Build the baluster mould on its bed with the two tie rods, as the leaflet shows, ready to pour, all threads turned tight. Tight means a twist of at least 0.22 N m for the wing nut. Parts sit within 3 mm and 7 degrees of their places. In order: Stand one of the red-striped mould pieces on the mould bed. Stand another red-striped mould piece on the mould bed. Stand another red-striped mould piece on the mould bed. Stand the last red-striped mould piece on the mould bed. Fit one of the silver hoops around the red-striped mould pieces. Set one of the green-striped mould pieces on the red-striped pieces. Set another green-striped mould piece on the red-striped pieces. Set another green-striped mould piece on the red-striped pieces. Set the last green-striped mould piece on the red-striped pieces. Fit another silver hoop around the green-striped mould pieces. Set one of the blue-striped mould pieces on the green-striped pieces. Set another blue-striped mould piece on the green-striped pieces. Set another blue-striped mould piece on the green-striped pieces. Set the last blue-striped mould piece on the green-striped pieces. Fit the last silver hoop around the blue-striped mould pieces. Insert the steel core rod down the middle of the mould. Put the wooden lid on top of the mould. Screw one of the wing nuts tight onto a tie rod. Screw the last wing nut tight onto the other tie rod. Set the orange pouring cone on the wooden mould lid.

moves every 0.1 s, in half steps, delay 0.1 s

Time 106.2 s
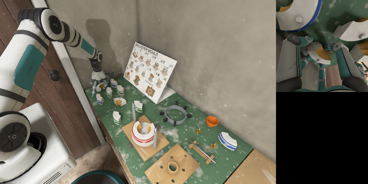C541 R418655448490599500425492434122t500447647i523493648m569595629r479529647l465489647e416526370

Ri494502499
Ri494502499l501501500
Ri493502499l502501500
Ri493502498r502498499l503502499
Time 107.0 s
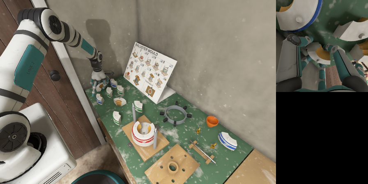C541 R418655448490599500425492434121t500447647i518494650m569595629r479529647l466490647e416526370

R501490496
R507478490500502500500
R522452474500508500500
R537428455500514500500
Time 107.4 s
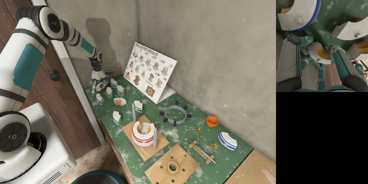C541 R419652446490599499425492435120t500447647i519494650m569595629r481528646l468489646e416525369

R553412437501520498500
R563408426500526500500
R566408421498528499500
R566410421498526499500
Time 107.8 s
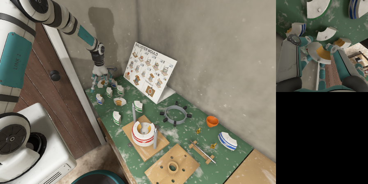C541 R431634433490599502415493448120t500447647i519494650m569595629r481528646l468489646e420508357

R566410421498526499500
R569410421497528501500
R570412419497528501500
R571418417498528499500
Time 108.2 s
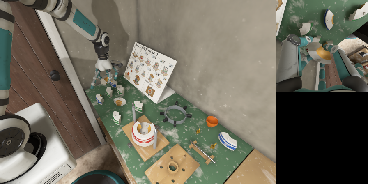C541 R445616417491600503406493466120t500447647i519494650m569595629r481528646l468489646e423494340

R574436412498530499500
R579456409497532501500
R582478405496532499500
R583490404497532498500
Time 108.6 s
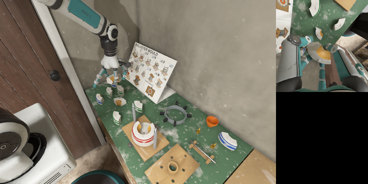C541 R462604398492600504401492488120t500447647i519494650m569595629r481528646l468489646e424485323

R583496404498532499500
R583498404498532499500
R583500404498534499500
R583500404498534499500
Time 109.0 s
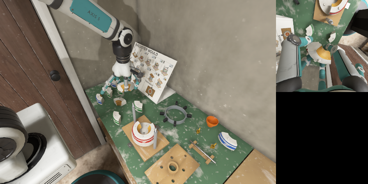C541 R479604378493600505401493512120t500447647i519494650m569595629r481528646l468489646e427483314

R582502405497532501500
R577508412497530501500
R561532430497524498500
R542556451497516498500
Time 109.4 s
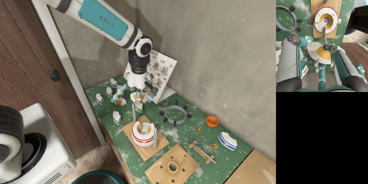C541 R496605359494600506406492534120t500447647i519494650m569595629r481528646l468489646e431483309

R522582474498508499500
R508596491
R499596497
R498582499
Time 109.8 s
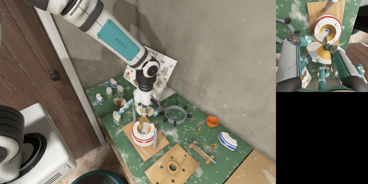C541 R500624355494600505408493539120t500447647i519494650m569595629r481528646l468489646e442488313

R499554497
R499528497
hold
R498500499
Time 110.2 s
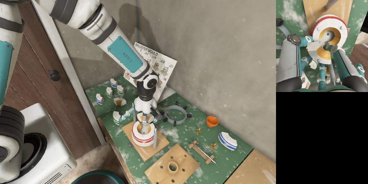C541 R500634355494600505408493539120t500447647i519494650m569595629r481528646l468489646e449492317

hold
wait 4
Rt500482500r498500501l498500502
Rr497501501l498501502
Rt500481499l499501502
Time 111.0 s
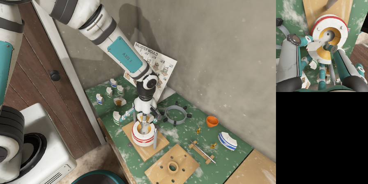C541 R500634355495600505408493539123t500443647i519494650m569595629r480528647l467489646e449493318

Rt500487499l502501500
Rt500489499r503498499l506500499
Rt500491499r506497498l508500497
Rt500492499r508496497l508498497
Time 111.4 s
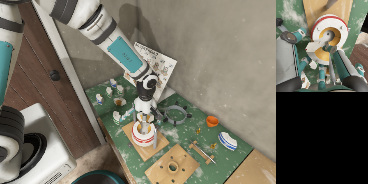C541 R500634355495600505408493539140t500421646i516495649m569595629r477529648l464490648e449493318

Rt500493499r509496497l507498497
hold
hold
hold
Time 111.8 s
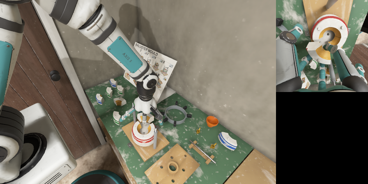C541 R500634355495600505408493539143t500412645i519493650m569595629r482528646l468488646e449493318

hold
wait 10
R499496497
hold
hold
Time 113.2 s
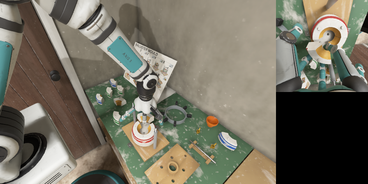C541 R500634355495600505408493539143t500412645i519493651m569595629r482528646l468488646e449493318

hold
R498502499501504498500
R497506498502506497500
R497516498502504497500
R499524497
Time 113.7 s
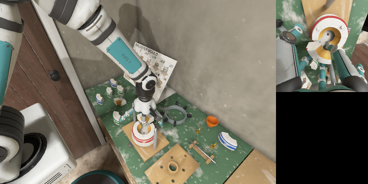C541 R500635355496600506409494542143t500412645i519493651m569595629r482528646l468488646e449493318

R499532497
R499534497
R499532497
R499526497
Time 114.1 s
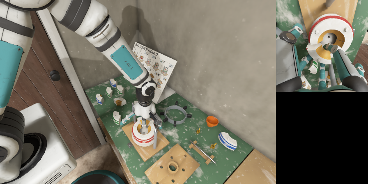C541 R500643355497600506409494542143t500412645i519493651m569595629r482528646l468488646e452496320

R498518496
R499512494
R499508494
R498506496
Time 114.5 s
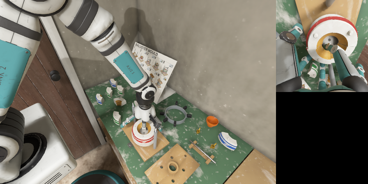C541 R500647354497600506409494542143t500412645i519493651m569595629r482528646l468488646e455498321

hold
R499500497
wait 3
Rt500495500i506498500r495507501l491497501
Rt500483492i505498500r492510503l488496503
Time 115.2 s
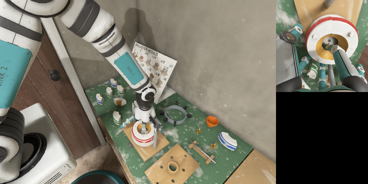C541 R500648354497600506409494542143t500412645i519493651m569595629r482528646l468488646e456499322

Rt500481490i505498500r492510503l488496502
Rt500481489i505499500r492510502l487496502
Rt500488492i505499500r491510501l487497501
Rt500491493i505499499r491510501l487497501
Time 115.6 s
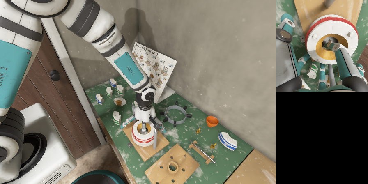C541 R500648354497600506409494542158t500389634i525491650m569595629r473540649l453483649e456499322

Rt500492493i504499499r491510500l487497500
Rt500495496i502500499r492510499l488497499
Rt500495497i500500498r493509499l490497498
Rt500495497i499501498r494509498l491497498
